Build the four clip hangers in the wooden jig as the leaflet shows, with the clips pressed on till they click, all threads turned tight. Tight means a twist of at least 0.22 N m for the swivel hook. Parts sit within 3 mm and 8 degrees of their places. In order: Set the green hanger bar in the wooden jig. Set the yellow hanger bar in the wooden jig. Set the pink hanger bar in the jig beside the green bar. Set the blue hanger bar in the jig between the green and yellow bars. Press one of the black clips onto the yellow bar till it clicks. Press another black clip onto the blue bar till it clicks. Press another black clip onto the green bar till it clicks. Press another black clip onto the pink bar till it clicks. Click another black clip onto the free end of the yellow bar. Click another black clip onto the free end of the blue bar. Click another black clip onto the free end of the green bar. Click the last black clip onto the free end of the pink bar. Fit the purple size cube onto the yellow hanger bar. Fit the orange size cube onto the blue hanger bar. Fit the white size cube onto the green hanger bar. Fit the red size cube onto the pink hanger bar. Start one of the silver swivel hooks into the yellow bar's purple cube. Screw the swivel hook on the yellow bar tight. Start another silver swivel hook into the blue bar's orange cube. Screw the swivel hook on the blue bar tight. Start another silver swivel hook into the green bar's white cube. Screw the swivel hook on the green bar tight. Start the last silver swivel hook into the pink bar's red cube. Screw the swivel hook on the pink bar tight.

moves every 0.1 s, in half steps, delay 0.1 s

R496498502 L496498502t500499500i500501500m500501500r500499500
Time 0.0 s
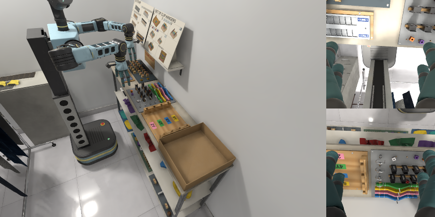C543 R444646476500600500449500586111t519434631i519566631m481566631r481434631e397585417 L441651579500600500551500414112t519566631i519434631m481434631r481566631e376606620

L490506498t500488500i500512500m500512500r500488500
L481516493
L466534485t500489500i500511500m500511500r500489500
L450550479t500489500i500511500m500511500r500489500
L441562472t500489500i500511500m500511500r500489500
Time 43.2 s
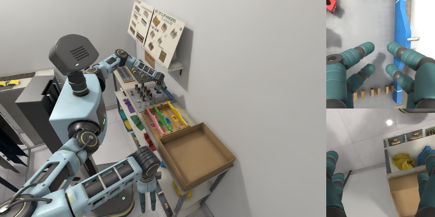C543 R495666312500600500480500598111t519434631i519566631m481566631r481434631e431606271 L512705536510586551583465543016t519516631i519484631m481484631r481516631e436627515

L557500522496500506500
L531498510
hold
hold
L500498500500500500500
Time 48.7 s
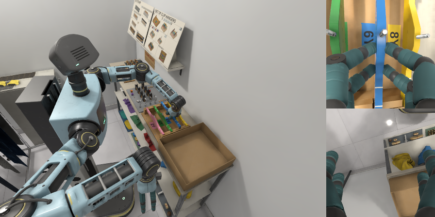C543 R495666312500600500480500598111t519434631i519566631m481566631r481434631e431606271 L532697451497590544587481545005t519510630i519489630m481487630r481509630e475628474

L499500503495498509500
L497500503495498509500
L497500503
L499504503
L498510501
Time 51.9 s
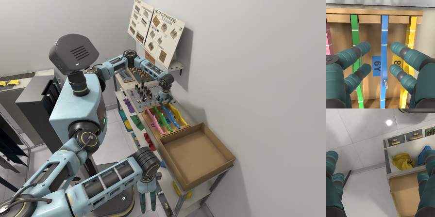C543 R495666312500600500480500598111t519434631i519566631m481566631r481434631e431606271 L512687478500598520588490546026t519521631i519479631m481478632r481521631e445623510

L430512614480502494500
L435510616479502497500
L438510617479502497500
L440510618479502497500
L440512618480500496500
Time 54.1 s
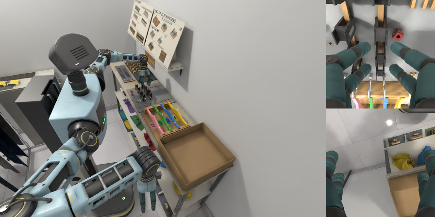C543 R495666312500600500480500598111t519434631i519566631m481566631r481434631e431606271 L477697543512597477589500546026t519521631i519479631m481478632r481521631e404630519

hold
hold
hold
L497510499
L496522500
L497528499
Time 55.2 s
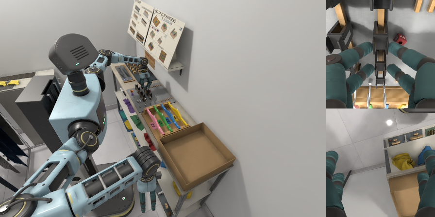C543 R495666312500600500480500598111t519434631i519566631m481566631r481434631e431606271 L477704543512597477589500546019t519517631i519482631m481484631r481517631e406631520

Lt500474486i500537477m500535477r500464478
Lt500463473i500549454m500546456r500454456
L500500500t500464475i500549455m500538464r500462464
Lt500465477m500536466r500464466
Lt500465476i500550452m500537464r500463464
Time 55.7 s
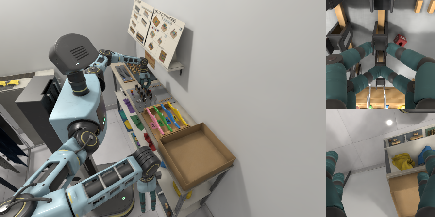C543 R495666312500600500480500598111t519434631i519566631m481566631r481434631e431606271 L477704543512597477589500546013t519513629i519484631m481496626r481505626e406631520

L499496498
L499482498
L498462496t500463473i500551447m500539459r500461459
L501440488t500462471i500552443m500540456r500460456
L507428477i500552442m500540455r500460455
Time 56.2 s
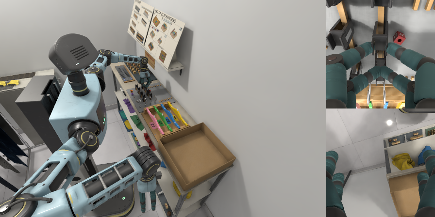C543 R495666312500600500480500598111t519434631i519566631m481566631r481434631e431606271 L477698542512597477589500546013t519513629i519484631m481496626r481504626e404630519

L512428459
L520434442
L526444424
L532452408
L536462393
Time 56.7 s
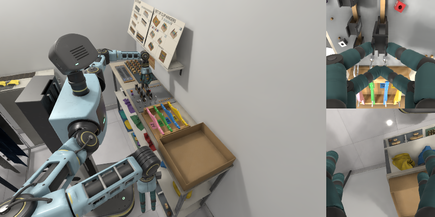C543 R495666312500600500480500598111t519434631i519566631m481566631r481434631e431606271 L482685531512597478589500546013t519513629i519484631m481496626r481504626e403629519

L538470383
L542474377
L543478374
L543480374
L543480374e559490499
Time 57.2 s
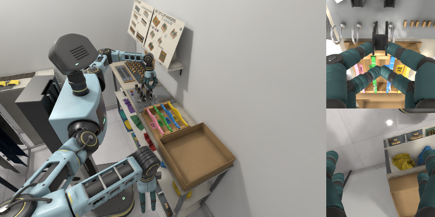C543 R495666312500600500480500598111t519434631i519566631m481566631r481434631e431606271 L492679505512597478589500546013t519513629i519484631m481496626r481504626e408628520

Re498492501 L543480374e568486495
L543480374e575482490
L546480377e584488485
L551478382e591484478
L559478391
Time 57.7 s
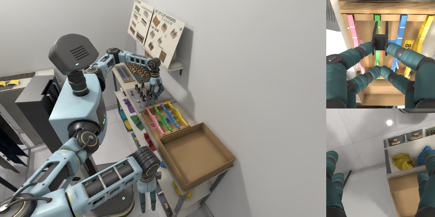C543 R495666312500600500480500598111t519434631i519566631m481566631r481434631e431605271 L504674475512597478589500546013t519513629i519484631m481496626r481504626e428625517

L570478399
L584478410t500462472i500552441
L596480422
L606480433
L611480440
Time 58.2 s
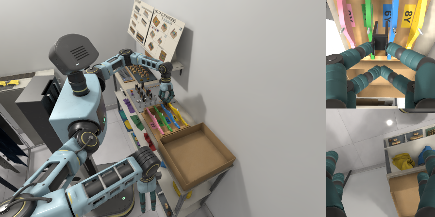C543 R495666312500600500480500598111t519434631i519566631m481566631r481434631e431605271 L521670457511597477589501546013t519513629i519484631m481496626r481504626e447622509

L607486446
L597496453
L585510460
L573522468
L561538474
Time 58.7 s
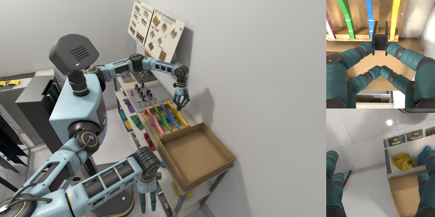C543 R495666312500600500480500598111t519434631i519566631m481566631r481434631e431605271 L546670444511597477589501546013t519513629i519484631m481496626r481504626e469622487

L551552481
L538570487
L525578493
L513572499
L503556503
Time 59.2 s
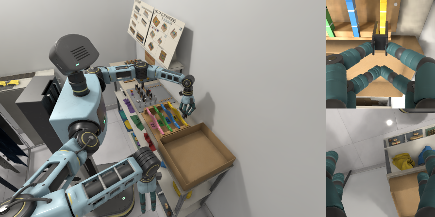C543 R495666312500600500480500598111t519434631i519566631m481566631r481434631e431605271 L554684441511597477589501546013t519513629i519484631m481496626r481504626e474629477

L499532503i500552440
hold
hold
hold
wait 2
L497500503
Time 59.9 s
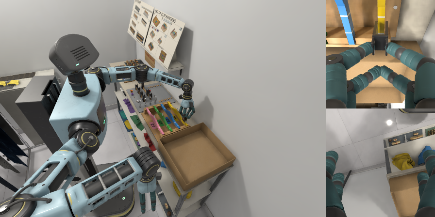C543 R495666312500600500480500598111t519434631i519566631m481566631r481434631e431605271 L554688441512597477589500546013t519513629i519484631m481496626r481504626e474631476

L495500504
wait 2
L496498502
hold
Lt499462473i500551439
L499500503496502502500
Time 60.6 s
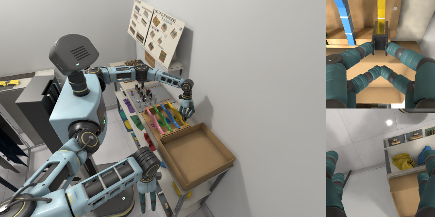C543 R495666312500600500480500598111t519434631i519566631m481566631r481434631e431605271 L554688441512597477589500546013t519514629i519484631m481496626r481504626e474631477

L500502504494504505500
L499510503491506509500
L499518503494504505500
L498528501
L497534503
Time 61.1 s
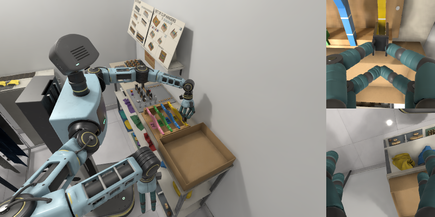C543 R495666312500600500480500598111t519434631i519566631m481566631r481434631e431605271 L555691441507596472590506544013t518514629i519484630m481496626r481504626e475633473

L497538503
L497538503
L498538501
L498534501
L498528501
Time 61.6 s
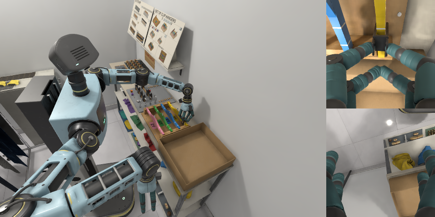C543 R495666312500600500480500598111t519434631i519566631m481566631r481434631e431605271 L554699442507596472590506544013t518514629i519484630m481496626r481504626e476637472

L496524502
L496528502
Lt501461470i500552445
hold
hold
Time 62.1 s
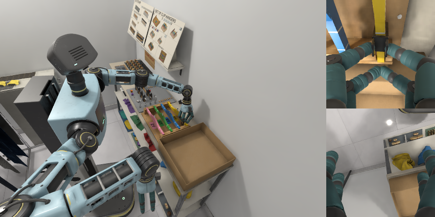C543 R495666312500600500480500598111t519434631i519566631m481566631r481434631e431605271 L554700442508596473590505544013t518513628i519484630m481496626r481504626e476638471

L496516502
L496510502t501469480i500546463m500535468r500465468
L498504501t500488495i500519492m500514492r500486492
L496500502t500501500i500499500m500499500r500501500
L496498502t500503500i500497500m500497500r500503500
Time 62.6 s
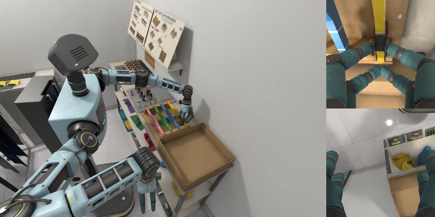C543 R495666312500600500480500598111t519434631i519566631m481566631r481434631e431606271 L555700442508596473590505544014t518514628i519484630m481495626r481505626e476637471

Lt500505500i500496500m500496500r500504500
Lt500510501i500492500m500487502r500513502
L496494502t500510502i500492500m500485503r500515503
L496482502t500506502i500496501m500486504r500514504
L495464503t501498502i500503501m500494503r500506503
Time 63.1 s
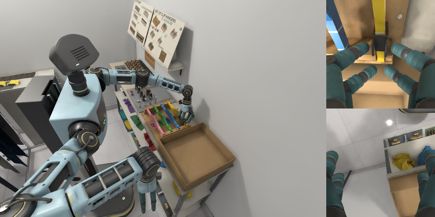C543 R495666312500600500480500598111t519434631i519566631m481566631r481434631e431605271 L554700442508596473590505544032t518523629i519476630m481484628r481516628e476637472

L485450507t501489498i500517496m500515496r500485496
L472444515t500497501i500503501m500500501r500499501
L452452529501500497500t500487496i500520493m500519493r500481493
L434462539t500503501i500495502m500492502r500507502e456472591
Re505506497 L414478551501500497500m500493502
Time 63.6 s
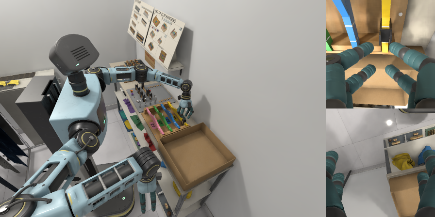C543 R495666312500600500480500598111t519434631i519566631m481566631r481434631e431605271 L549690445509596473590504544011t519515629i519488628m481489628r481511628e470631486

L400488560502500499500
L389498565502500499500r500506502
L386502568502500499500
L388506572502500499500
L393508578502500499500r500501500
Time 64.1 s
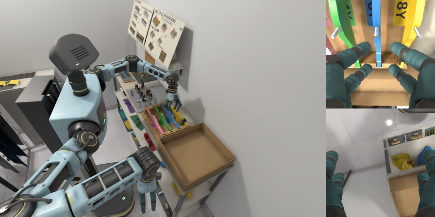C543 R495666312500600500480500598111t519434631i519566631m481566631r481434631e431606271 L529688456512596475590501544026t519521631i519479631m481479631r481521631e454629504

L402508588
L410506597500500500500
L422506607
L431506613501500502500
L440506618
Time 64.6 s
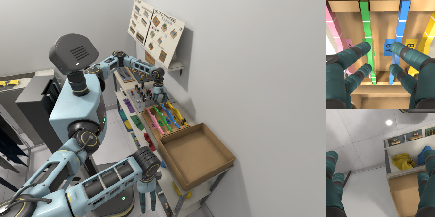C543 R495666312500600500480500598111t519434631i519566631m481566631r481434631e431606271 L506689478513596475589499545026t519521631i519479631m481479631r481522631e425630518

L444506621
L446506620
L446506620
L447506619
L446506620503498501500
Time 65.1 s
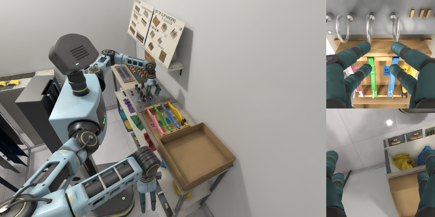C543 R495666312500600500480500598111t519434631i519566631m481566631r481434631e431606271 L495691502513596475589500545026t519521631i519479631m481479631r481522631e411630520

L447506619
L447506619
L447506617
L447504617
L447504617
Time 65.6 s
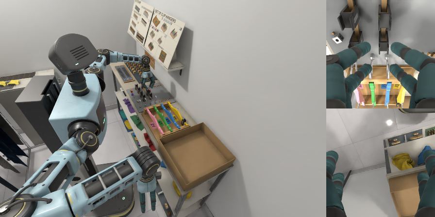C543 R495666312500600500480500598111t519434631i519566631m481566631r481434631e431606271 L482692529513596476589500546026t519521631i519479631m481479631r481522631e403630519

L448506612
L455508598503498503500
L466514578
L478520548
L489524523
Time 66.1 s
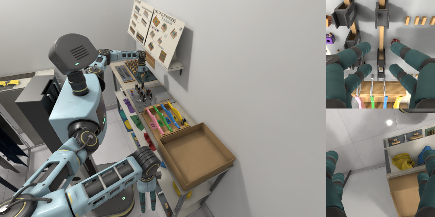C543 R495666312500600500480500598111t519434631i519566631m481566631r481434631e431606271 L471695554512596476589500546026t519521631i519479631m481479631r481522631e406630520

L494518507
L498508501
hold
hold
hold
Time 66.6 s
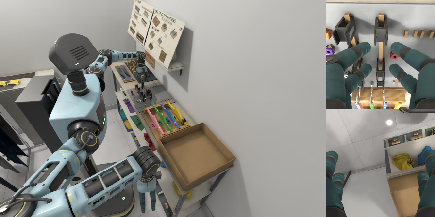C543 R495666312500600500480500598111t519434631i519566631m481566631r481434631e431606271 L470698556512597477589500546026t519521631i519479631m481479631r481522631e407631520

hold
hold
L500498496
hold
L500498496
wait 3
L497510499
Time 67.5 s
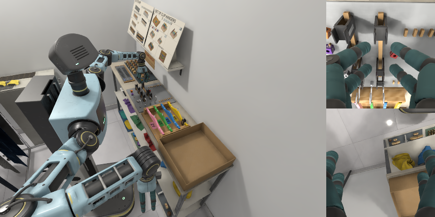C543 R495666312500600500480500598111t519434631i519566631m481566631r481434631e431606271 L470697556512597477589500546026t519521631i519479631m481479631r481522631e406631520

L497522499500502500500
L497530499
L497528499t500496500i500505500m500505500r500495500
L499520498
L499512498t500496500i500505500m500505500r500495500
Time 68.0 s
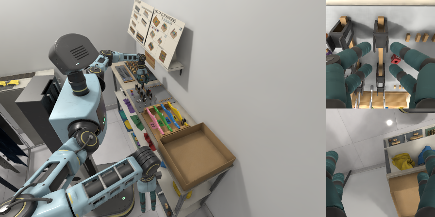C543 R495666312500600500480500598111t519434631i519566631m481566631r481434631e431606271 L470703556511597477589500546021t519518631i519482631m481482631r481519631e408632520

Lt500496500i500505500m500505500r500495500
Lt500492497i500513495m500512495r500487495
Lt500475487i500537476m500536477r500464477
Lt500463474i500550453m500547455r500453455
Li500549453m500539462r500462462
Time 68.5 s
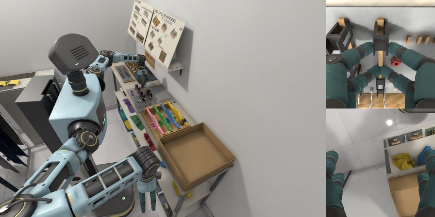C543 R495666312500600500480500598111t519434631i519566631m481566631r481434631e431606271 L470704556511597477589500546014t519515630i519485631m481495626r481505626e408632520

Lt500465476i500550454m500538464r500462464
Lt500466477i500549455m500537465r500463465
L499496498
L499482498
L500464496t500464474i500551448m500539459r500461459
L503446483t500462471i500552443m500541455r500459455
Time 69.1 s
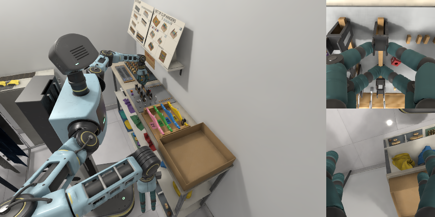C543 R495666312500600500480500598111t519434631i519566631m481566631r481434631e431606271 L470703556511597477589500546013t519514629i519485631m481496626r481505626e408632520

L509436467i500552442m500541454r500459454
L520438442
L529444420
L537456399
L542464386
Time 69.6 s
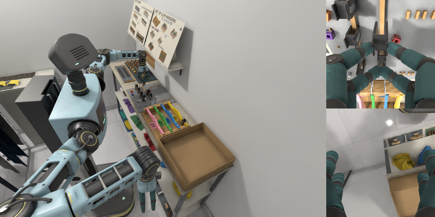C543 R495666312500600500480500598111t519434631i519566631m481566631r481434631e431606270 L475690545511597478589500546013t519514629i519485631m481496626r481505626e402629519

L545470378497500499500
L546472375
L545474373
L545476373
L546476375
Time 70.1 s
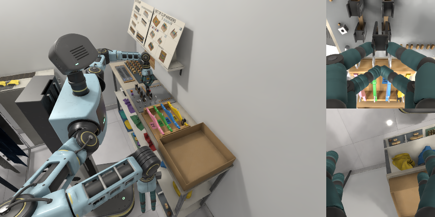C543 R495666312500600500480500598111t519434631i519566631m481566631r481434631e431606271 L486683518512597478589500546013t519514629i519485631m481496626r481505626e404629519

L546476375
L546474375
Re500500500 L546474375e567498497
L546474375
L545476378i500552441
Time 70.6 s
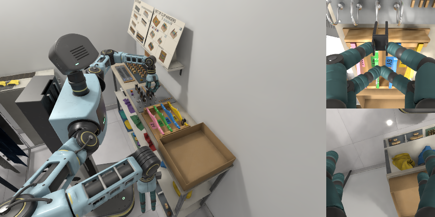C543 R495666312500600500480500598111t519434631i519566631m481566631r481434631e431606271 L497678490512597477589500546013t519514629i519485631m481496626r481505626e418629519

L547476379
L553474381
L561474385
Re503500501 L568474391e606488453
L578474398
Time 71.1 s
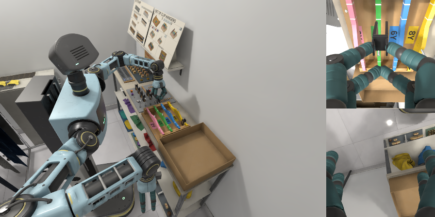C543 R495666312500600500480500598111t519434631i519566631m481566631r481434631e431606271 L508673466511597477589500546013t519514629i519485631m481496626r481505626e435629515

L584476406
L587480411
L585488421
L574502432
L562518445
